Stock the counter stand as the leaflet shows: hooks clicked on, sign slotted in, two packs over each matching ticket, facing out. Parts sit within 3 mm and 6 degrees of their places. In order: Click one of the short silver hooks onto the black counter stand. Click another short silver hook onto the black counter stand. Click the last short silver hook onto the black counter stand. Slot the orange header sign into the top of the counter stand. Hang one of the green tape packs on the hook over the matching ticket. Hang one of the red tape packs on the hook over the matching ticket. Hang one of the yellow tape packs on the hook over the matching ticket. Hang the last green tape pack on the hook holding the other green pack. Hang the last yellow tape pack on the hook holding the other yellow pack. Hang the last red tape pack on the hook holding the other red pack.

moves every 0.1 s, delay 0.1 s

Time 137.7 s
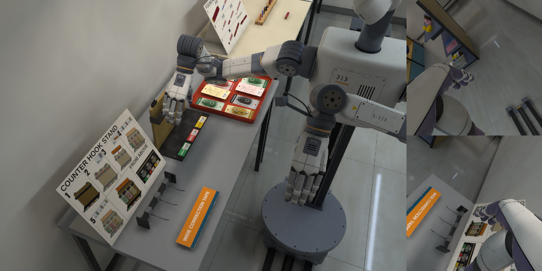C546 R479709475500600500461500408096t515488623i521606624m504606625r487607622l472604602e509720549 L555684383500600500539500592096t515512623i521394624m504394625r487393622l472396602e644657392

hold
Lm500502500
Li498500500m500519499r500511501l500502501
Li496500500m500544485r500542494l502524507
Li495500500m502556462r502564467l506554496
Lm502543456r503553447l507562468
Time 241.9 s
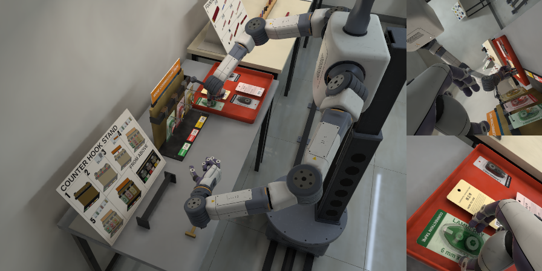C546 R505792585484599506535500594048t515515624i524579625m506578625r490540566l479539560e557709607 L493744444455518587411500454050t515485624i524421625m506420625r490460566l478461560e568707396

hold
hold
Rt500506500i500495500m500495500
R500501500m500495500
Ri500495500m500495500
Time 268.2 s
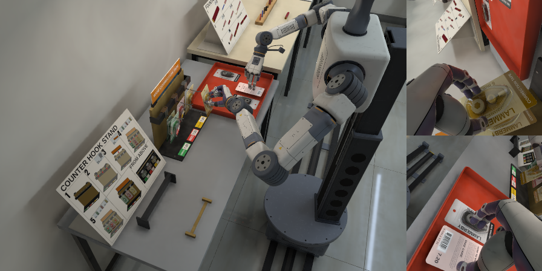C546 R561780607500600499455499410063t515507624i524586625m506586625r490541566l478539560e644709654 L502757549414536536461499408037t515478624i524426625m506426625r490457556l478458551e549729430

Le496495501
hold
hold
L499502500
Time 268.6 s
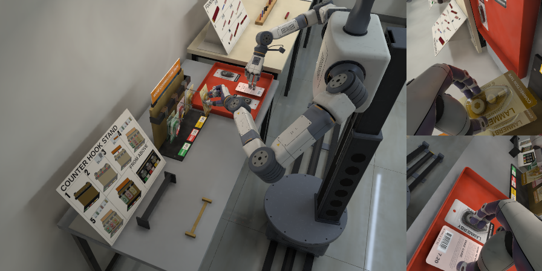C546 R561780607500600500455499410063t515507624i524586625m506586625r490541566l478539560e644709654 L501757549414537536460499408037t515478624i524426625m506426625r490457556l478458551e548728430

L497503500
L494504501
L492504502
L491506504
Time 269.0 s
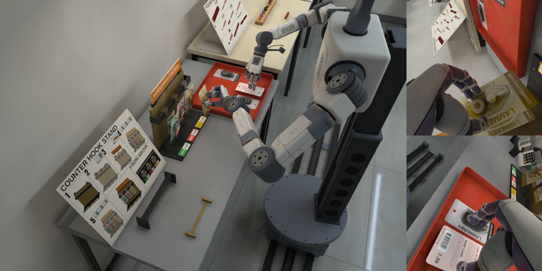C546 R561780607499600500455499410063t515507624i524586625m506586625r490541566l478539560e644709654 L499758550414537536460499408037t515478624i524426625m506426625r490457556l478458551e548728431

L491507504
L490507505501500502500
L489507505502500505500
L489506505504500508500
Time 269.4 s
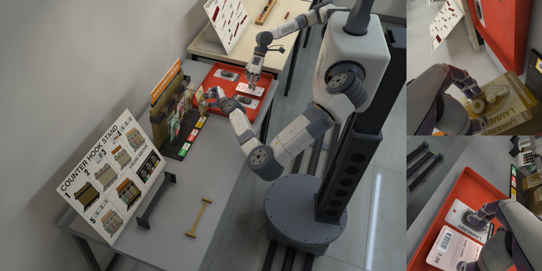C546 R561780607499600500455499410063t515507624i524586625m506586625r490541566l478539560e644709654 L495761552413534537460499408037t515478624i524426625m506426625r490457556l478458551e548730434

L488505505505500511500
L487505506506500513500
L486505506506500514500
L487504505505500513500
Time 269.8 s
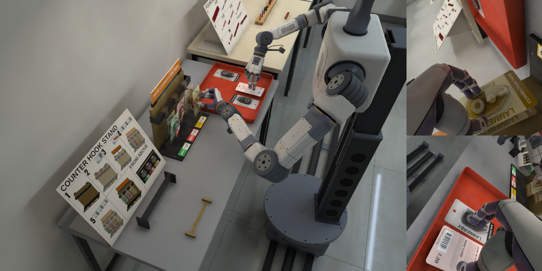C546 R561780607499600500455499410063t515507624i524586625m506586625r490541566l478539560e644709654 L491762554410520539460499408037t515478624i524426625m506426625r490457556l478458551e554738437

L490504504504500511500
L494502502
L498501501501500503500
L500500500t503474493i498513497
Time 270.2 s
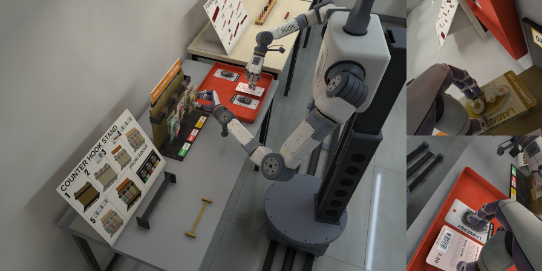C546 R561780607499600500455499410063t515507624i524586625m506586625r490541566l478539560e644709654 L487763555408507539460498408037t515478624i524426625m506426625r490457556l478458551e562747443

hold
hold
hold
R500508500500499500500 Lt502480495i499510498m500509498
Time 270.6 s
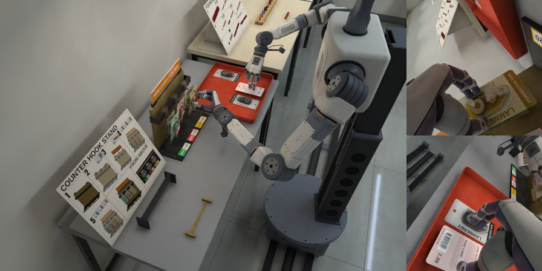C546 R561780607499600500455499410063t515507624i524586625m506586625r490541566l478539560e644709654 L487763555408506539461498408037t515478624i523426625m506426625r490457556l478458551e563747444

R500516500500498500500 Lt501493499i500503500m500503500
R501524501500497499500 Lt500501500i500499500m500499500
R502526502501496499500 Lt500503500i500497500m500497500
R503524505 L501500500t500505500i500495500m500495500
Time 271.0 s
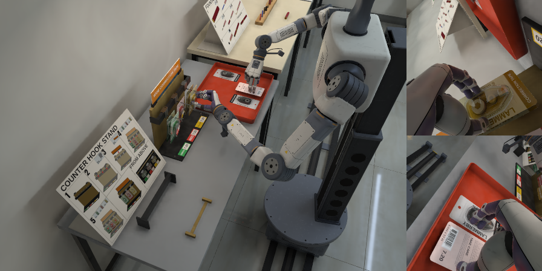C546 R562787607500600500459500409063t515507624i524586625m506586625r490541566l478539560e643715652 L488763555408506539461498408041t515481625i524424625m506425625r490457556l478458551e563747444

R504519507t500508500i500494500m500494500 L503500499t500507500i500493500m500493500r500501502l501502503
R504511508501500500500t500513500i500488500m500488500 L509500496i500497500m500497500r500502507l500501503
R502505506502500500500i500488500m500488500 L515500493i500499500m500498500r500502506l500501504
R501501504t500510499i500496499m500496499r500500499l501500499 L523500490l500501502
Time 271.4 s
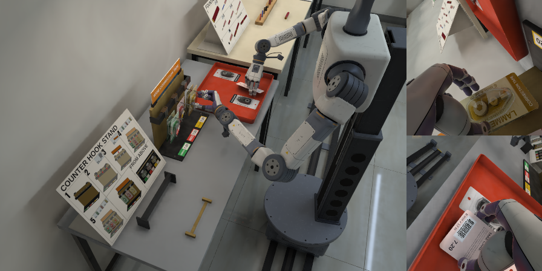C546 R563793610501600501460501408043t515518624i524576625m506576625r490541566l478539560e643716651 L491763554408507539460498408053t515487625i524419625m506419625r490459562l478459554e565748442

R501500503t501522496i499491499m500492498r500500497l501500498 L529500487r500500502l501502504
R502500503501500499500t501520496l501500497 L532500486r500500502
R502501504t501513498i499491499r500500497 L532500487l501501503
R502503503t501509498i500491498m500492498r500500497l500500498 L527500489r500500502
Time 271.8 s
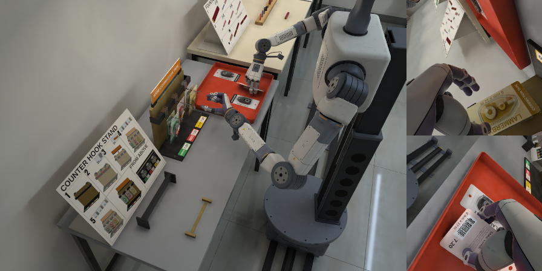C546 R564792611501600503460503408026t515530623i523570625m506572624r490540563l479539557e643715651 L502763549408507539460498408053t515487625i524420625m506419625r490460564l479461558e573750435

R501503504t501510498i500493499m500492498l500501498 L522501491l500500501
R501503504501500499500t501509498r500500497l500500498 L512500495
R501502504t502511497i499491498m500491497l501501498
R501501502502500498500t502512496i499490497m499490497r500501498l500501498
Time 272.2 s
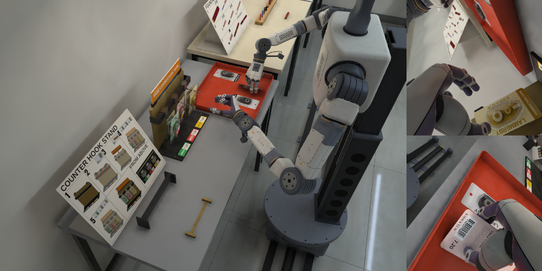C546 R564792612501600504460504409023t515531623i524568625m506569624r490540559l479539555e644715652 L508763546408506539460498408053t515487625i524420625m506419625r490460566l479461559e578751432

R501499501504500498500t503514496i498488497m499488497
R500497500505500498500t503516496l500501499
R500495499506500497500t504517495r499502499l500501499
R500495499507500496500t504519494i499488497m500488496
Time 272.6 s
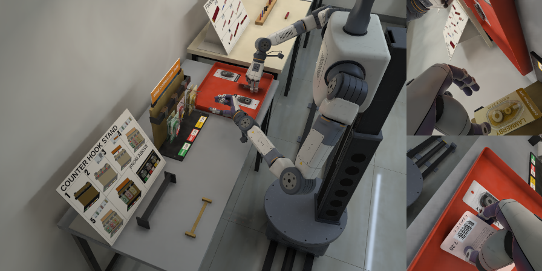C546 R564792613503600509460510409020t514532623i523566624m506568624r491541558l479541553e643714652 L508763546408506539461498408053t515487625i524420625m506419625r490460566l479461559e578751432

R499496498509500496500t504520493i499487497m500486495r499501500
R499496498510500495500t504520493i499486496m500485494
R499496497511500495500t505522492i498486496m499484494
R499497498508500496500t505524491i498486496m499483494
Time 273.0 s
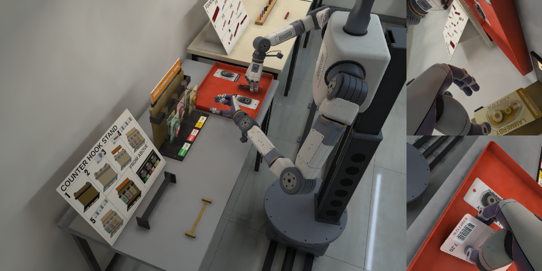C546 R564790612509597521461523411018t514533623i524564625m507567625r490542557l478541552e640715652 L508763546408506539461498408053t515487625i524420625m506419625r490460566l479461559e578751432

R499497499505500498500t506526490m498483493
R500492500502500499500t506527489i498486495m499482492
R501486500
R500480500t507528488i497485495m499481491r500501500
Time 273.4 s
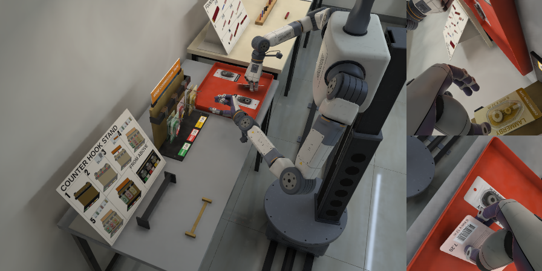C546 R564787612512595527462530413016t514534623i524563624m507566625r490542557l478541552e638715652 L508763546408506539461498408053t515487625i524420625m506419625r490460566l479461559e578751432

R500478500t507529487i497485495
R500479499t508530486m498480490l500500499
R500483500t507531485i498484494r500501500
R500490500
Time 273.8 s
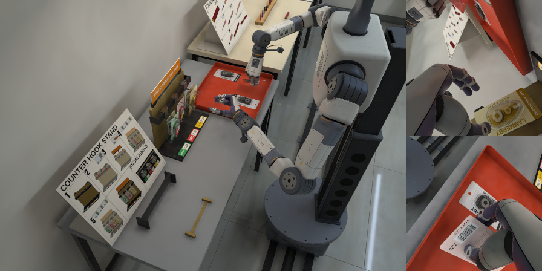C546 R564779612512596527462530413015t515534623i523563625m507566625r490542556l478541552e638711654 L508763546408506539460498408053t515487625i524420625m506419625r490460566l479461559e578751432

Rt507532484i498482493m499478489r500501500
Rt503532484i498481493m499483492
Rt501533484m499485493
Ri497483493m498486494
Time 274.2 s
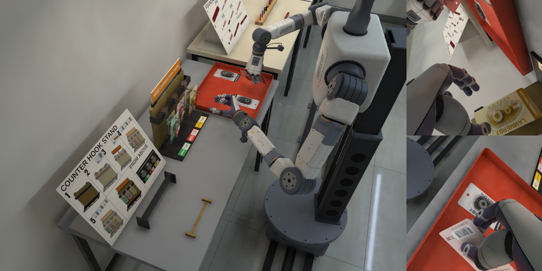C546 R564778612512596527462530413010t520534623i524560624m507559622r490543556l478541551e638711654 L508763546408506539460498408053t515487625i524420625m506419625r490460566l479461559e578751432

R499497499499498501500t498529487i497488496m499490496l500501499 L501501498502501499500t500497500i500501500m500502500
R499492498496495503500t498525490i498490497m498492497r500500499 L501502494506503497500t500491499i500504500m500504499r500500499l500499499
R497483494492490506500t497522491i499491497m498493497 L502503483511507493500t500496500i500502500m500502500r499500500l501500500
R495474487487485510500t497519493i499491497m499494497 L505504468516511488500t500501500i501500500m500499500r500500501l500500501
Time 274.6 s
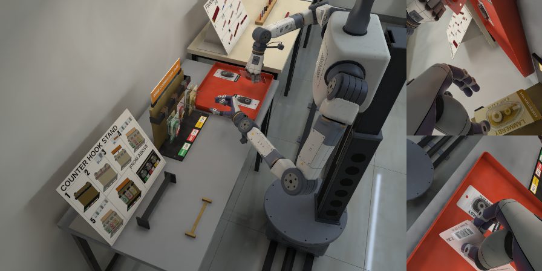C546 R564775611507597523466524409011t519534624i524561625m506560623r490543556l478542551e639708655 L509763544410507544457507410045t515482624i524422625m506422625r490460565l479461559e580751430

R490467478483480512500t497518493i499492497m500494497 L511499454519514483500i500499500m500499500
R484465469481478514500t498516494i499493498 L518489447520515480500i500499500m500499500
R479466461481477514500i499494498 L524474450517514477500
R475469455481478514500t499515495m499493498 L529460463513511476500
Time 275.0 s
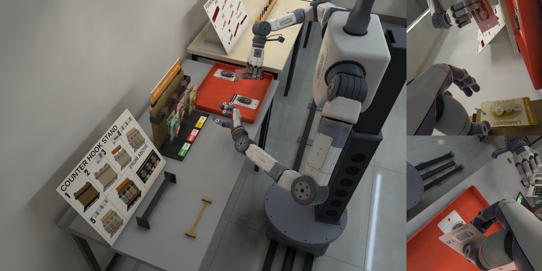C546 R557762599486599499491497400012t517534624i524561624m506561624r490543556l478542550e637709655 L515760526423516562447540425050t515485625i524421625m506421625r490460566l478461560e585742413

R473471451481478513500 L531446480510509475500
R472474449482479513500t499514495i499495498 L532439498507506475500
R471477448482479513500i499495499m500494497 L528439512504504474500
R470479447482478513500t499514495 L522444522501501473500
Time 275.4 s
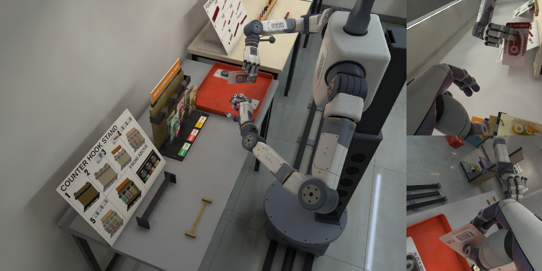C546 R546751579474591469522475406012t516534624i523561624m505561624r490543556l478542550e623726646 L528739523437533571459563434050t515485625i524421625m506421625r490460566l478461560e582728401

R470481448481478513500 L514458523500500475500
R471483450481478514500t498514495 L507473519499499480500
R474487456480478514500 L503487512499499487500
R478489461480477515500 L501494506
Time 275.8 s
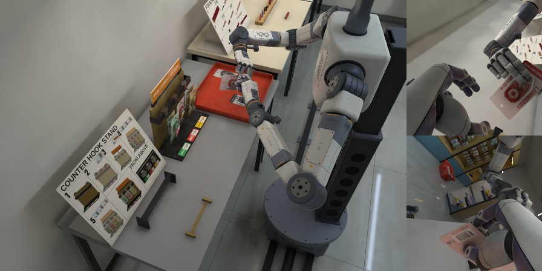C546 R537745561472577443550461423012t516534624i523561625m506562624r490543556l478542550e609735635 L532728530447549570477571433050t515485625i524421625m506421625r490460566l478461560e574724401

R483493471481478514500 L501499502500500498500
R488496481484481512500 L500500500
R492498490489486509500
R496500496494492505500
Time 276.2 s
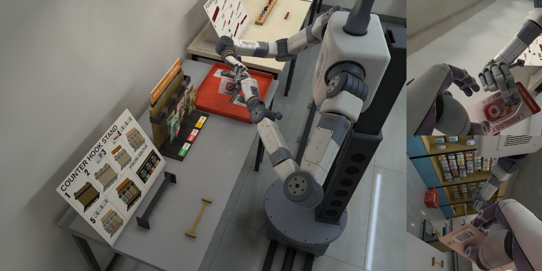C546 R531741549480556420575457451012t515534624i523561625m506562624r490543556l478542550e595741621 L532727531449551569480572433050t515485625i524421625m506421625r490460566l478461560e571723402

R499500498497497502500
hold
R500500500
hold
hold
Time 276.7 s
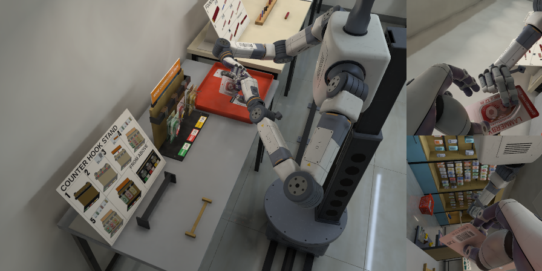C546 R530741548482552417579457456012t515534624i523561625m506562624r490543556l478542550e592742618 L532727531449550570480572433050t515485625i524421625m506421625r490460566l478461560e571723402

hold
L497505505502497504500
L495511510504494509500
L492516514506492511500
L490516515505492511500
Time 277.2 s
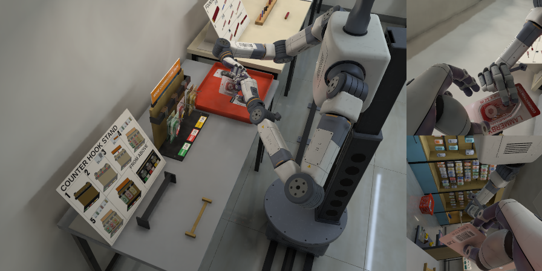C546 R530741548482553417579457456012t515534624i523561625m506562624r490543556l478542550e592742618 L531729534442544569478572435050t515485625i524421625m506421625r490460566l478461560e577734408

L489513514503495507500
L489510513
L490506510
L492505508
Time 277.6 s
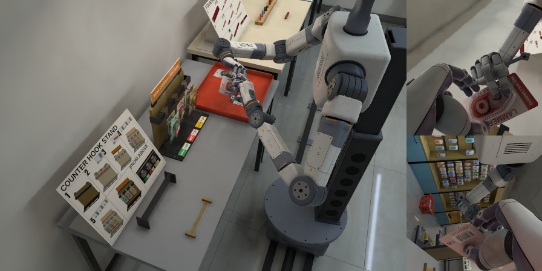C546 R530741548482553417579457456012t515534624i523561625m506562624r490543556l478542550e592742618 L526734539435537567476573436050t515485625i524421625m506421625r490460566l478461560e580742416

L495502505
hold
hold
hold
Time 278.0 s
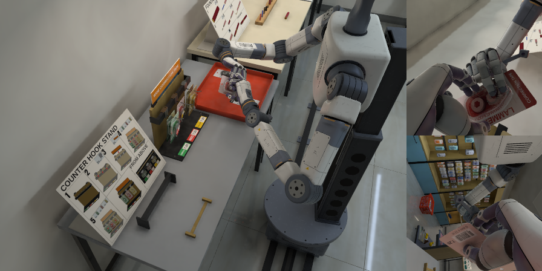C546 R530741548482553417579457456012t515534624i523561625m506561623r490543556l478542550e592742618 L524735541435537567476573436050t515485625i524421625m506421625r490460566l478461560e578742417

Lt500495500i500505500m500505500
hold
Lt500495500i500505500
Lt500495500i500499500m500505500
Li500499500
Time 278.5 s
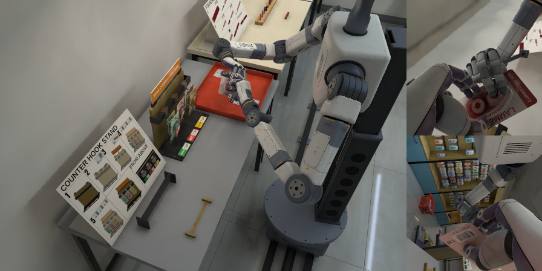C546 R530741548482553417579457456012t516534624i523561625m506562623r490543556l478542550e592742618 L524735541435537567476573436042t515481625i524425626m506425625r490460566l478461560e578742417

Lt500498500i500502500m500501500
Rt498513495i500495498m500494498 Lt500492498i500506499m500503499r500500498l501500498
Lt501485497i499509499m500507498r500500497
Lt501483496i499509498m500508497l501500497
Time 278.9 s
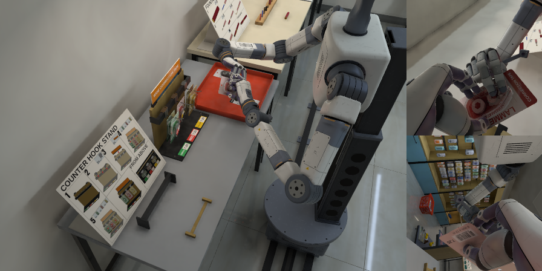C546 R530741548482553417579457456012t516534624i523561625m506561624r490543556l478542550e592742618 L524735541435537567476573436039t515480624i524425625m506425625r490460565l479461559e578742417

Lt501483496i499510498m499509497r500500497l501500497
L500500501r500500497
Ll501500497
Lr500500497
